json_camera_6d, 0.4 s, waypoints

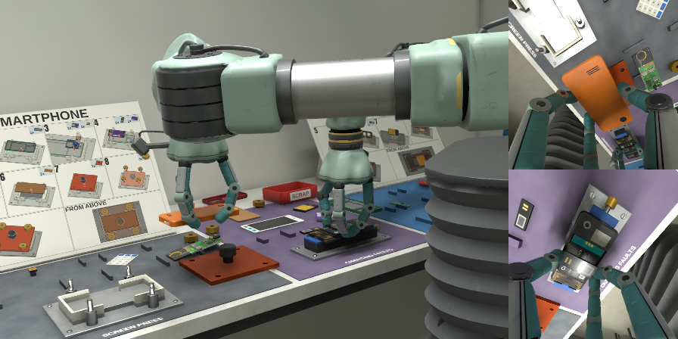R 167 107 1106, 5 98 20, 53 15 -83, 32, tips 0 -56 146, 2 6 145, -7 6 144. L -84 71 988, 5 98 20, -53 -15 83, 55, tips 0 47 148, 23 -20 146, -21 -20 147. Base. Camera 379, -5 -98 -20
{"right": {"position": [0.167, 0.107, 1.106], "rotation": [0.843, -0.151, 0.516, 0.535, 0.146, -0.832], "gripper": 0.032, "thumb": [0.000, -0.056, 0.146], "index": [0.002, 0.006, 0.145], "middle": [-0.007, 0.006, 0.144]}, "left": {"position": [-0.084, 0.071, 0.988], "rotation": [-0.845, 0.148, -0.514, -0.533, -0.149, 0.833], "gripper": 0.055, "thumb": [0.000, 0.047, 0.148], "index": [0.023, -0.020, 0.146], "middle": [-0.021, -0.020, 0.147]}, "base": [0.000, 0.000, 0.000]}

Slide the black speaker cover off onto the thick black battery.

{"right": {"position": [0.168, 0.107, 1.107], "rotation": [0.843, -0.155, 0.515, 0.535, 0.145, -0.833], "gripper": 0.021, "thumb": [0.000, -0.050, 0.146], "index": [-0.003, 0.002, 0.141], "middle": [-0.002, 0.003, 0.141]}, "left": {"position": [-0.084, 0.072, 0.988], "rotation": [-0.845, 0.148, -0.514, -0.532, -0.149, 0.833], "gripper": 0.041, "thumb": [0.000, 0.013, 0.139], "index": [0.013, 0.003, 0.139], "middle": [-0.012, 0.004, 0.139]}, "base": [0.000, 0.000, 0.000]}
